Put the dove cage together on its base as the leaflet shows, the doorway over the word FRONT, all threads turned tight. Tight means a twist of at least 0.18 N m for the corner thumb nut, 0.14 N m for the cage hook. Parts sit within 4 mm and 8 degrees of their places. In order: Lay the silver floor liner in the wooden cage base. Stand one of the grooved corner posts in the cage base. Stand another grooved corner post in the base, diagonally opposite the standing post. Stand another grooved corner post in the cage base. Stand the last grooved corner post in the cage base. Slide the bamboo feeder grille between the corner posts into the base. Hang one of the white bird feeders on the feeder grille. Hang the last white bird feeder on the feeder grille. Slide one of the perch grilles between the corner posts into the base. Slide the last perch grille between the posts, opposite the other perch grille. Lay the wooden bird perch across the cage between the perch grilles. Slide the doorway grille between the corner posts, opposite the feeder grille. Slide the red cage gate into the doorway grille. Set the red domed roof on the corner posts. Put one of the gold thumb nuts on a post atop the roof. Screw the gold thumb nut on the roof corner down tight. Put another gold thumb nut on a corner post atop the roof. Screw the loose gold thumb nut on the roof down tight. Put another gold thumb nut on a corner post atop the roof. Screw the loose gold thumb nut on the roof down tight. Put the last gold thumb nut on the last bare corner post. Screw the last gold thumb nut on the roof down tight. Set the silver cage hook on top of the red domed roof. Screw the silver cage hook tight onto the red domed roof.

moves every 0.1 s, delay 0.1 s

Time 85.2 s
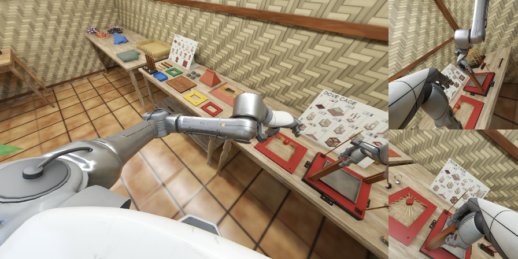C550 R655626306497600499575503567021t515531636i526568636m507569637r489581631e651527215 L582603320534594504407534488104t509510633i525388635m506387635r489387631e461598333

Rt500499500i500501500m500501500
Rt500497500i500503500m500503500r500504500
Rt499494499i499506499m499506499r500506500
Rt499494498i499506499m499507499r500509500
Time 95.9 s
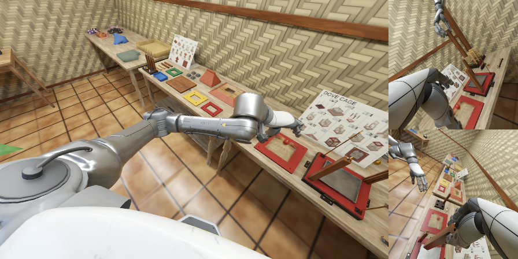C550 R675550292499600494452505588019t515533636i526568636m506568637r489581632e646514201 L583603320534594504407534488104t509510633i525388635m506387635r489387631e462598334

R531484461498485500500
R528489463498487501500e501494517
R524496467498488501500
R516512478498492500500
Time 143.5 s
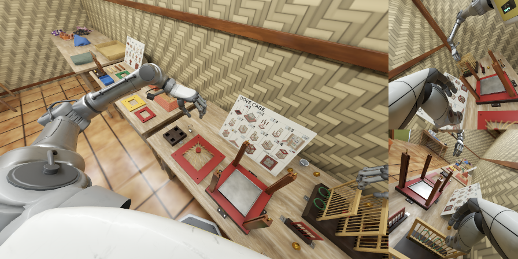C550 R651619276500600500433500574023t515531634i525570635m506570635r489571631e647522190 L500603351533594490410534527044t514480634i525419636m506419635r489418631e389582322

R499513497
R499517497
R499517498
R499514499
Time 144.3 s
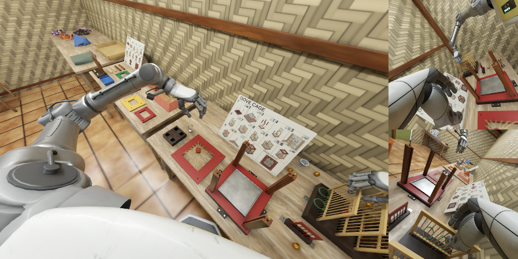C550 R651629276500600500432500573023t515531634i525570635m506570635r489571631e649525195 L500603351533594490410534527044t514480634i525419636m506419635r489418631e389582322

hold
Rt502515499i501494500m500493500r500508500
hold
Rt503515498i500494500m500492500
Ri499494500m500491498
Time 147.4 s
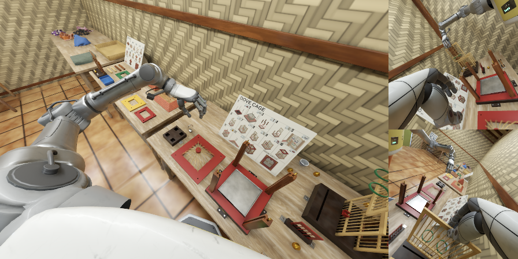C550 R651571276500600500432500573000t518546634i525563637m508562636r489579631e641518178 L501603351533594490410534527044t514480634i525419636m506419635r489418631e389582322

R495491500500498500500
R490484503500495501500
R476484509500486501500
R462486515500476502500
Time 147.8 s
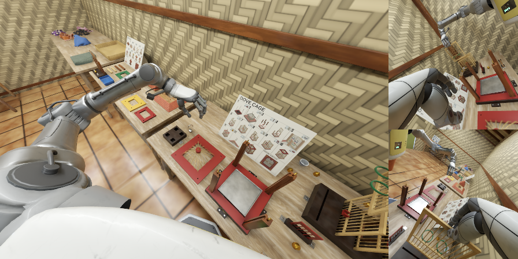C550 R648567277499600500427500569000t518546634i525563637m508562636r489579631e641517179 L500603351533594490410534527044t514480634i525419636m506419635r489418631e389582322

R455488519500471502500
R453489521500470502500
R452488521500470503500
R452488519500470503500
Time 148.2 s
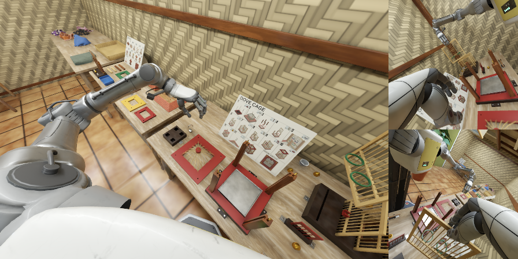C550 R629562285497600499405497532000t518546634i525563637m508562636r489579631e646517193 L501603351533594490410534527044t514480634i525419636m506419635r489418631e389582322

R452488519500470503500
R452488520501469503500e502494557
R453488520501470503500
R453488520500470503500
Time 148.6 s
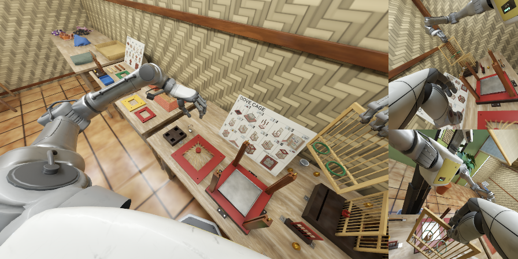C550 R608557294494600498401494486000t518546634i525563637m508562636r489579631e649516215 L500603351533594490410534527044t514480634i525419636m506419635r489418631e389582322

R453489520500470502500
R453489519500470502500
R455492518500472503500e481497560
R460498516500475503500e478497555
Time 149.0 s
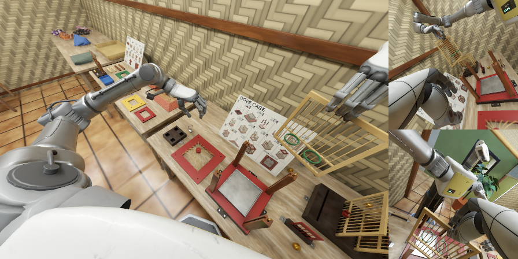C550 R588552303492600495418491444000t518546634i525563637m508562636r489579631e645514241 L500603351533594490410534527044t514480634i525419636m506419635r489418631e389582322

R472512510500483501500e485505539
R485525504501491500500
R496527500501496501500
R501522498
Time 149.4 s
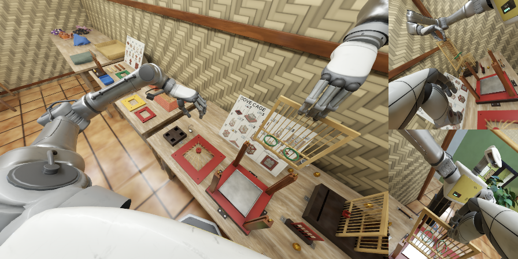C550 R578559307492599493433490427000t518546634i525563637m508562636r489579631e639515257 L501603351533594490410535527044t514480634i525419636m506419635r489418631e389582321

R501512498
hold
hold
hold
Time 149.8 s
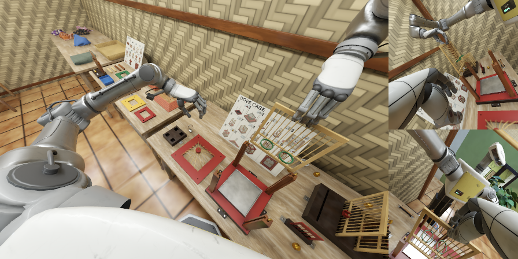C550 R578564307492599493433489426000t518546634i525563637m508562636r489579631e640519258 L500603351533594490410534527044t514480634i525419636m506419635r489418631e389582321

hold
hold
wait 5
R501499498
hold
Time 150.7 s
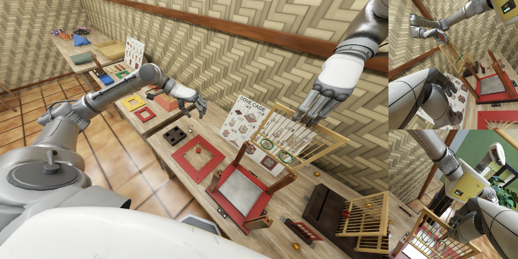C550 R578564307492599493433489426000t518546634i525563637m508562636r489579631e640519258 L500603351533594490410535527044t514480634i525419636m506419635r489418631e389582321

hold
hold
R499502498
R499505497499501500500
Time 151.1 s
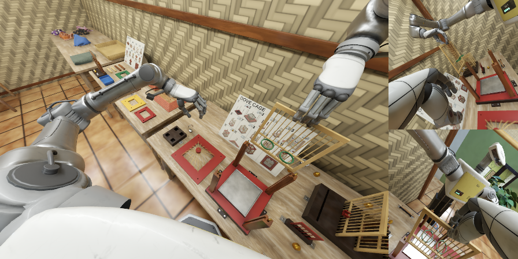C550 R578564307492599493433489426000t518546634i525563637m508562636r489579631e640519258 L500603351533594490410534527044t514480634i525419636m506419635r489418631e389582321

R500505498
R500504498
hold
hold
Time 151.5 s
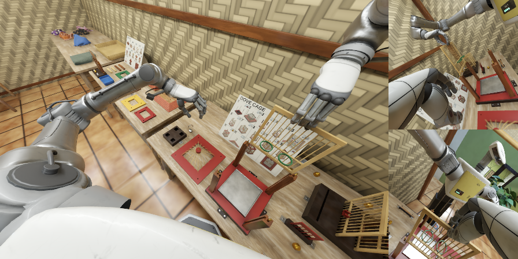C550 R578566307492599492433489427000t518546634i525563637m508562636r489579631e640520258 L500603351533594490410534527044t514480634i525419636m506419635r489418631e389582321

hold
hold
R500500499
hold
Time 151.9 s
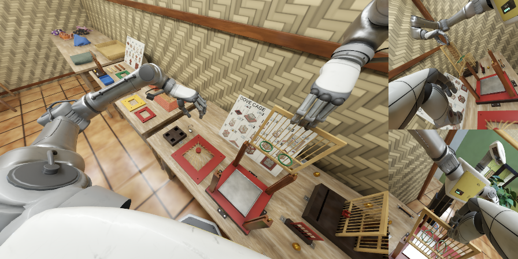C550 R578566307492599492432489427000t518546634i525563637m508562636r489579631e640520258 L500603351533594490410535527044t514480634i525419636m506419635r489418631e389582321

hold
hold
hold
R499500499
R499502499
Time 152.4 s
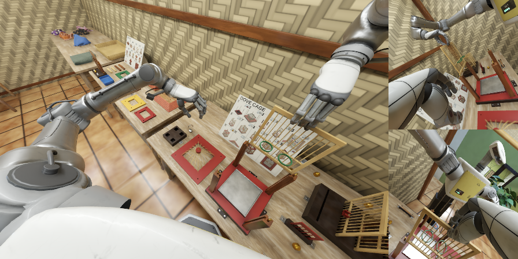C550 R578566307491599492432489427000t518546634i525563637m508562636r489579631e640520258 L500603351533594490410534527044t514480634i525419636m506419635r489418631e389582321

R500503499
R501504498501499501500
R501504497
R501504497
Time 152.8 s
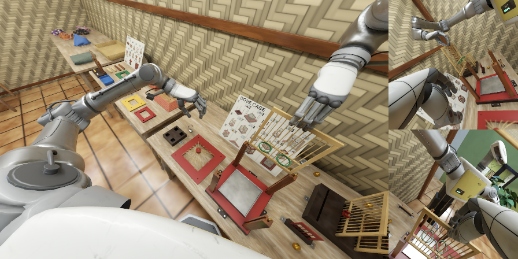C550 R578568307491599493433488426000t518546634i525563637m508562636r489579631e641521258 L500603351533594490410535527044t514480634i525419636m506419635r489418631e389582321

R501504498e499500502
R500505498
R500504498
R500501499
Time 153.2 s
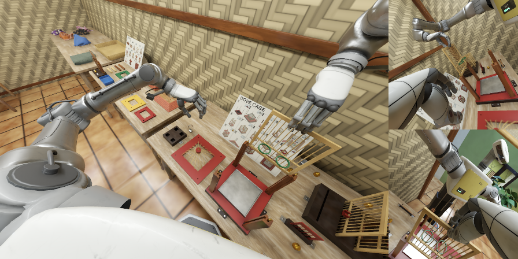C550 R578571306491599493433489426000t518546634i525563637m508562636r489579631e641521258 L500603351533594490410534527044t514480634i525419636m506419635r489418631e389582321

hold
hold
R497504501499500499500
R495510503498500498500
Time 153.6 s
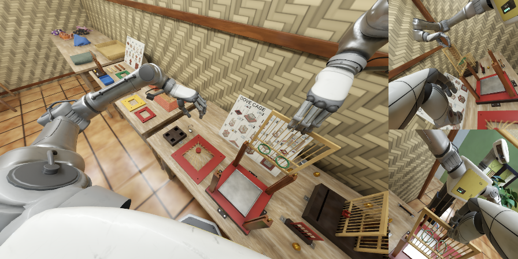C550 R578571307491599493433489426000t518546634i525563637m508562636r489579631e641521258 L500603351533594490410534527044t514480634i525419636m506419635r489418631e389582321

R495512504498500497500
R496513504
R497517501499500499500
R499523499e498510508
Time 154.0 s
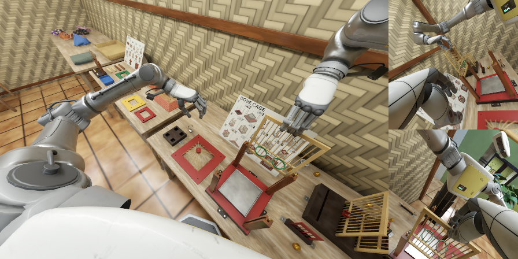C550 R576577309494599490433489427000t518546634i525563637m508562636r489579631e639524262 L501603351533594490410535527044t514480634i525419636m506419635r489418631e389582321

R500531498e500513506
R500537498e501519506
R500539499e501521506
R500539499e500520506
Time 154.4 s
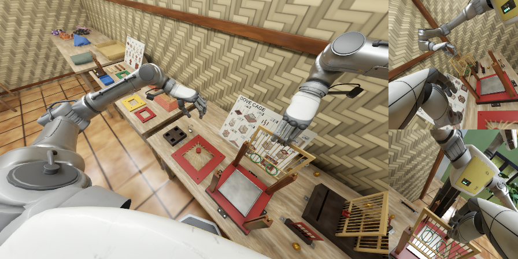C550 R576592309494599489433488427000t518546634i525563637m508562636r489579631e640530264 L500603351533594490410534527044t514480634i525419636m506419635r489418631e389582321

R500540499
R500539498
R500537498
R500534499e498519506
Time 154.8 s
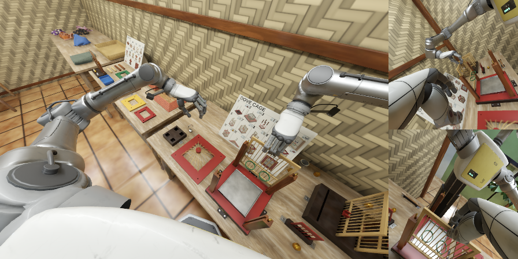C550 R576609308494599489433488427000t518546634i525563637m508562636r489579631e640539266 L500602351533594490410534527044t514480634i525419636m506419635r489418631e389582321

R500526499e498513504
R500517498e498508504
R500510498e498506504
R500507499e498506504
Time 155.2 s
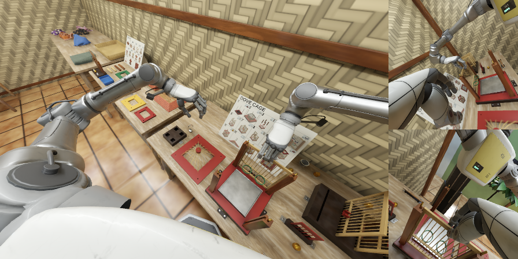C550 R576620308494599489433488427000t518546634i525563637m508562636r489579631e639545268 L500603351533594490410534527044t514480634i525419636m506419635r489418631e389582321

R500506499
R500506499
hold
hold
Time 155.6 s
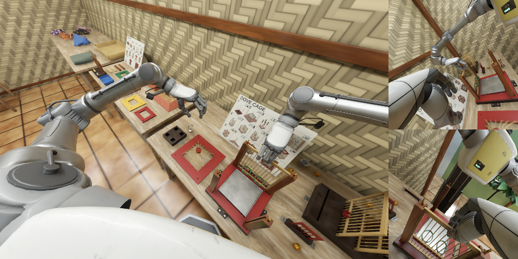C550 R576622309494599489433488427000t518546634i525563637m508562636r489579631e639547268 L500602351533594490410534527044t514480634i525419636m506419635r489418631e389582322

hold
R500501499t500501499i499495498m499494497
Rt500499500i500499500m500499500
Ri500501500m500501500r500501500
hold
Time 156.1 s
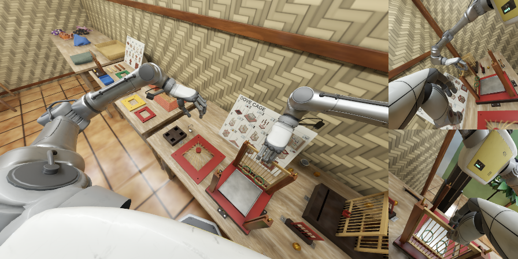C550 R576623309494599490433488427003t517543634i525563637m507561636r489579631e639547268 L500602351533594490410535527044t514480634i525419636m506419635r489418631e389582322

Rt500501500i500502500m500502500r500502500
Rr500502500
Rt499496499i499505499m500505499r500505500
Rt498490499i499506499m500507499r500508500
Rt498489500i500505499m499507500r500509500
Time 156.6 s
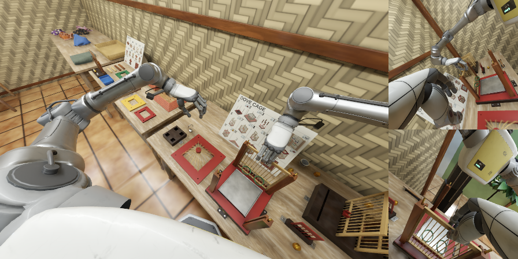C550 R576623309494599490433488427006t517543634i525566637m507565636r489583631e639547268 L500602351533594490410535527044t514480634i525419636m506419635r489418631e389582321

Ri500502499m499503500r500505500
Rm499500500r500501500
Ri500499500m500499500r500498500
Rm500499500
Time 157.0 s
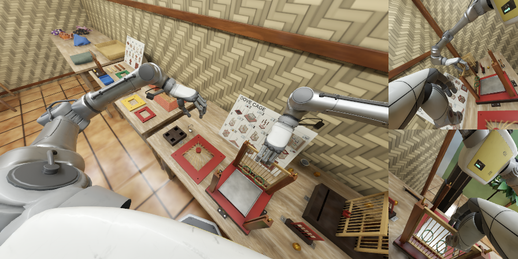C550 R576623309494599490433488427022t516532634i525570635m506571635r489590631e639547268 L500602351533594490410535527044t514480634i525419636m506419635r489418631e389582321

Rr500497500
Rr500497500
Rr500497500
Rr500497500
Rr500497500
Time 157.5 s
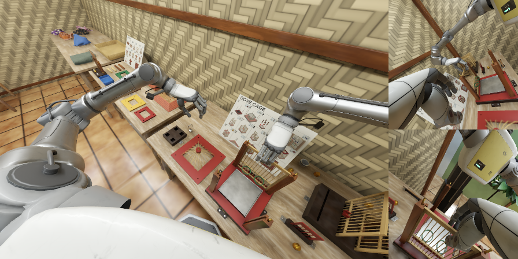C550 R576623309494599490433488427022t515532634i525570636m507570635r489585631e639547268 L500602351533594490410535527044t514480634i525419636m506419635r489418631e389582321

Rr500497500
Rr500497500
hold
R500493499r500497500
R500483499
R501475501500502500500r500497500
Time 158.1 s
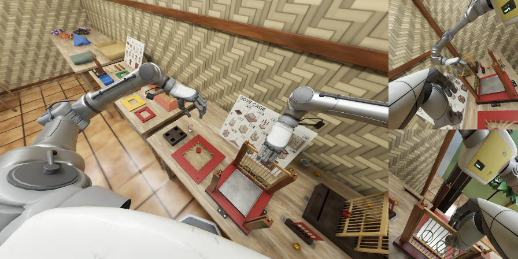C550 R576622309494599490433488427022t515532634i525570636m507570635r489581631e639546268 L500602351533594490410535527044t514480634i525419636m506419635r489418631e389582321

R503472504500506500500r500497500
R507482511500513501500r500497500
R512501520499522502500r500497500e504500493
R516515528499528502500r500497500
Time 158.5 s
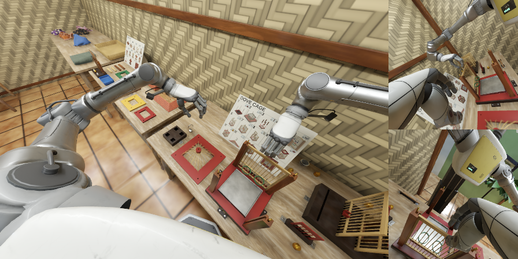C550 R578612311493599490426488434022t515532634i525570636m507570635r489577631e641542265 L501602351533594490410535527044t514480634i525419636m506419635r489418631e389582322

R517519530500530502500
R517520529500530502500r500498500
R516519527500529502500r500497500e504512495
R513516522501525501500e504509495
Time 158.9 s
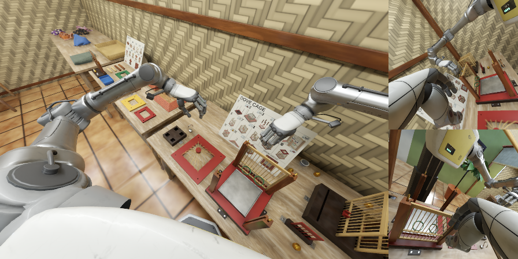C550 R584620324486599493405485471022t515532634i525570636m506570635r489574631e643546262 L500602351533594490410534527044t514480634i525419636m506419635r489418631e389582321

R509512516501519500500r500497500e503506497
R506507510501511500500e501504500
R503503504501505500500
hold
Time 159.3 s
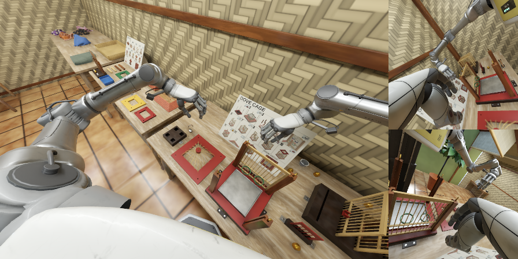C550 R588625333484599497401484499022t515532634i525570636m506570635r489571631e644549260 L500603351533594490410534527044t514480634i525419636m506419635r489418631e389582321

R499499498501500500500
hold
Rt500498500i500502500m500499500
Rt498490502i499513502m499491494r499495498
